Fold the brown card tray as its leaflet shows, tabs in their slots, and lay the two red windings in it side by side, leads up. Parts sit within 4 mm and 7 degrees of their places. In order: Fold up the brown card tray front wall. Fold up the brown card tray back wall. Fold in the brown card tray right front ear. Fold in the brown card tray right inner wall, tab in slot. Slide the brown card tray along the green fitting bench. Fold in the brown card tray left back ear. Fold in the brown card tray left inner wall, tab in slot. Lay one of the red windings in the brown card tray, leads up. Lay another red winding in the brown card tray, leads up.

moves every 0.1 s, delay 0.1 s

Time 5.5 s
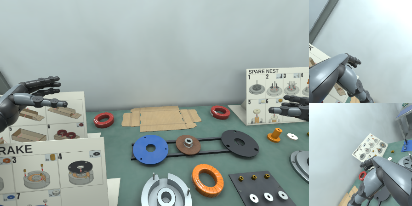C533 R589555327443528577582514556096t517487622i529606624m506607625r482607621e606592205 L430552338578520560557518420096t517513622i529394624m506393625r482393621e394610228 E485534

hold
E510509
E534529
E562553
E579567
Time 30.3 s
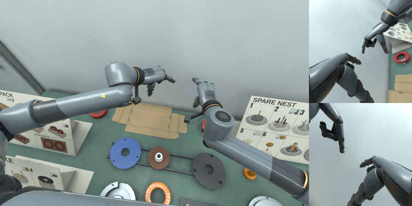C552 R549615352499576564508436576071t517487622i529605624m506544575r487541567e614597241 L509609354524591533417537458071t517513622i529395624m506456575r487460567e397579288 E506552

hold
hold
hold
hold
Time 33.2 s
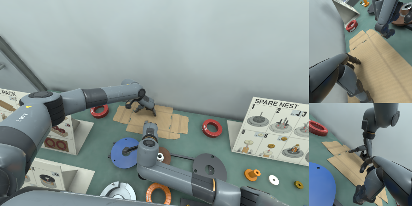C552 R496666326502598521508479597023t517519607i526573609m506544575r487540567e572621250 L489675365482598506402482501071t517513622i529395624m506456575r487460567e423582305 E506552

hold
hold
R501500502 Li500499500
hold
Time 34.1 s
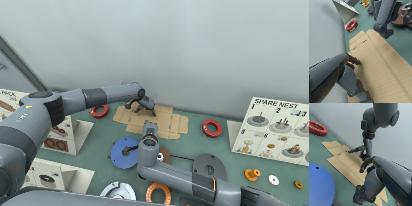C552 R496666326502598521508479597023t517519607i526573609m506544575r487540567e572621250 L489675365482598506402482501070t517513622i529396624m506456575r487460567e423582305 E506552

R500501501 L498508493
L497507485i500497499
L495506480
L494506480
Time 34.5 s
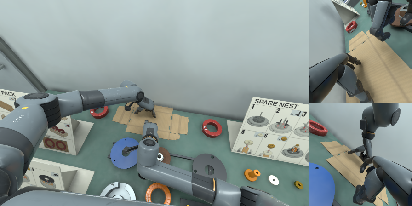C552 R496666326502598521508479597023t517519607i526573609m506544575r487540567e572621249 L488675361483598506401483501071t517513622i529394623m506456575r487460567e420582304 E506552

L496506486
hold
Li500504502
hold
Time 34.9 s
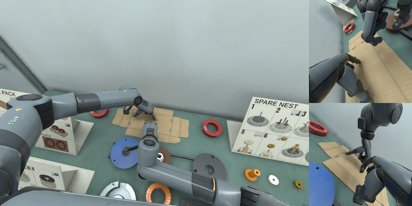C552 R496666326502598521508479597023t517519607i526573609m506544575r487540567e572621250 L488675358483598506401483500073t517513622i529391622m506456575r487460567e417582303 E506552

R500502501 Li499505502
R501509502498501501500 L499506498499501505500i499505502
R503516503497501501500 L501506498500500507500i499506502
R504520504497500500500 L502506498500500508500i499507503
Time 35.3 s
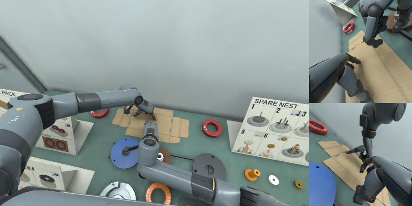C552 R496668327502598519509481598023t517519607i526573609m506544575r487540567e572621250 L488675358482598506402482501072t517513622i529392623m506456575r487460567e417582303 E506552

R503520505497500500500 L501508498500500508500
R503520505497501501500 L501509498500501509500i499506502
R503520505497501501500 L500510498500500509500
R502517504498500500500e499500504
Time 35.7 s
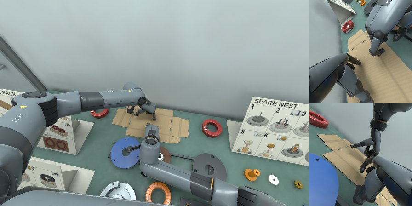C552 R498677328501599515510485598023t517519607i526573609m506544575r487540567e571621250 L490674358476597506403476501070t517513622i529397624m506456575r487460567e419581305 E506552

R501511504 L497512498499500506500
R501507504501500500500 L496512499i500501500
R500504504
R501503506 Li500499500
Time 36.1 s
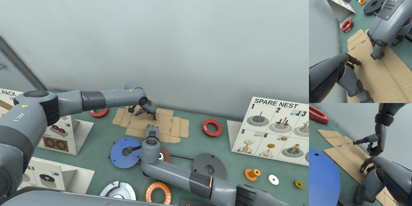C552 R498681329501599515510485598023t517519607i526573609m506544575r487540567e570621251 L490674358475597506403474501069t517513622i529398625m506456575r487460567e420581305 E506552

R502503509t500500501
R502503510 Li500498499
R502503510
Li500499500
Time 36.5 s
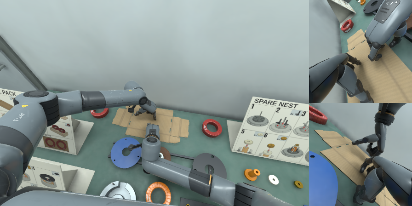C552 R498681332501599515510485598023t517519607i526573609m506544575r487540567e570621253 L490674358474596506403474501070t517513622i529396624m506456575r487460567e421581306 E506552

hold
Rt500502500 Li500498499
Li500498499
hold
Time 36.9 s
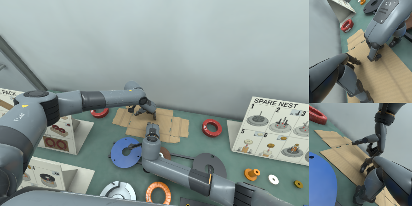C552 R498680332501599515510485598024t517518608i526573609m506544575r487540567e570621254 L490674358474596506403474500070t517513622i529396624m506456575r487460567e421581306 E506552

R503502506499500500500t500503500
R503500508 Li500497499
R503498508t499504500
R503495507t499505499
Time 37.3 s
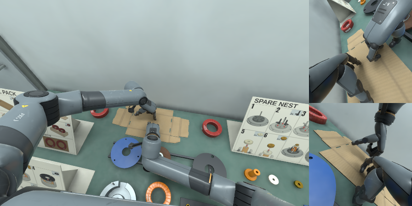C552 R499680333501599514510486599026t518516609i526573609m506544575r487540567e570621254 L490673358474596506403474500070t517513622i529396624m506456575r487460567e421581306 E506552

R503493507t499506498 Li500498499
R503492507t499507498
R503492507501500499500t499508497
R501493506502500499500t500503499
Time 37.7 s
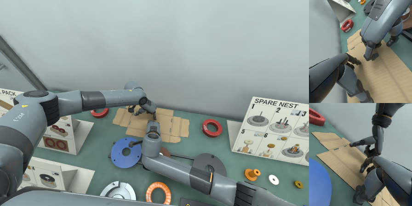C552 R499677334501599514510486598021t517521608i526573609m506544575r487540567e570621253 L490674358474596506403474500070t517513622i529396624m506456575r487460567e420581305 E506552

R501494505502500500500t500498500 Li500497498
R501494505502500500500 Li500496498
R501495506500500500500 Li500495498
R501497506498500500500
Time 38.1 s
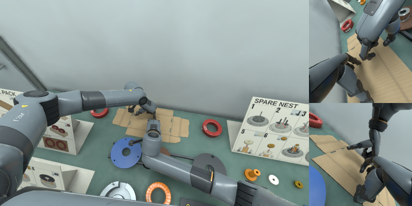C552 R500674335502598517510483598022t517520607i526573609m506544575r487540567e571620254 L490674358474596506403474501070t517513622i529396624m506456575r487460567e421581305 E506552

R501498506496500500500 Li501494497
R501499505496500500500
R501499504 Li501494497
R501500503499500501500e502498504 Li501494497
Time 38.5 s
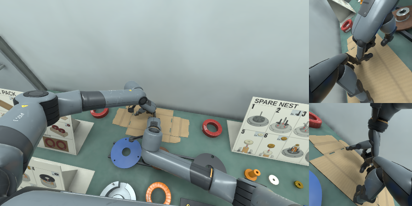C552 R500673337502599513510487599022t517520607i526573609m506544575r487540567e570620255 L490674358474596506403474501071t517513622i529395624m506456575r487460567e421581305 E506552

Li501494497
Li501494497
Li501493497
hold
R501502502 Li501493496
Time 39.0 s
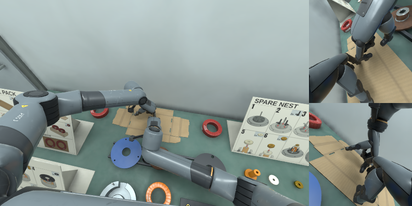C552 R500673337501599512510488599022t517520607i526573609m506544575r487540567e571619256 L489674358474596506403474501071t517513622i529394623m506456575r487460567e421581305 E506552

R502502503
hold
hold
hold
R499506491
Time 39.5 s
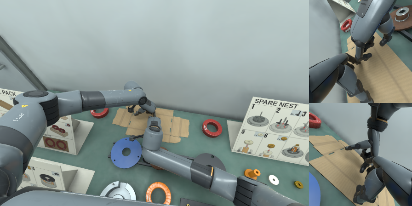C552 R500673337501599512510488599022t517520607i526573609m506544575r487540567e571619256 L489674358474596506403474501071t517513622i529393623m506456575r487460567e420581305 E506552

R498511482501500500500 Li501493496
R498515481
R498516486501500500500
R499514494
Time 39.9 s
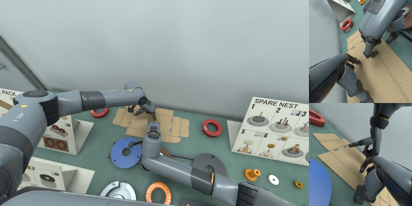C552 R499677331501599514510486599022t517520607i526573609m506544575r487540567e572621252 L489674358474596506403474501072t517513622i529393623m506456575r487460567e421581305 E506552

R500510500 Li501493496
R501507503500500500500 Li501493496
R501504505 Li501493496
R502503508 L500512496i501493496
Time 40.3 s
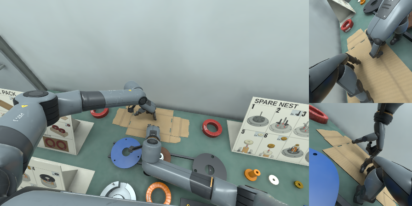C552 R499681329501599515510485598022t517520607i526573609m506544575r487540567e571621251 L489674358474596506403474501072t517513622i529393623m506456575r487460567e421581305 E506552

R503503510t501499501 L500512495i501493496
R503503511 L499512494
R503502510
R503503509 L500512494i501493496
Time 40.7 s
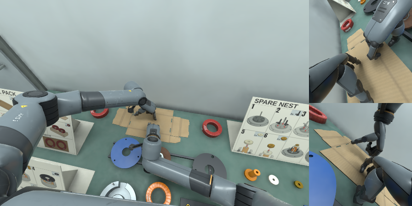C552 R499681332501599514510486599024t517518608i526573609m506544575r487540567e570621253 L489674358474596506403474500072t517513622i529392623m506456575r487460567e420581305 E506552

Rt500502500
Rt500503499
Rt500504499
R503504507t500505499
R503503509t500506499 L499513493i501494497
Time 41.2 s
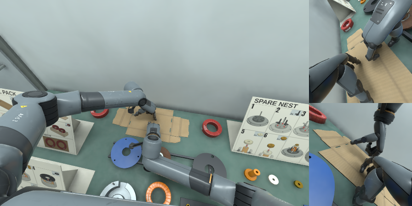C552 R499680333501599514510486599026t517516608i526573609m506544575r487540567e570621253 L489674358474596506404474499072t517513622i529392623m506456575r487460567e420581306 E506552

R504503511 L499514492
R504502511t500508498 L499514492
R504500510
R504498510t500510498e504498506 Li500496498
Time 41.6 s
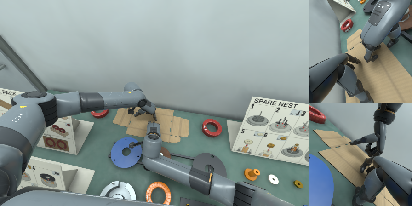C552 R499680334501599514510486599027t517515609i526573609m506544575r487540567e570621254 L489674357474596507403474499073t517513622i529390622m506456575r487460567e419581305 E506552

R503496509t500510497e504497506 L498513495i500497498
R503495509502499500500t500511496e502498503 Li500499499
R503494508t500512496e502499502
R503493508502500499500t500512496 Li500501500
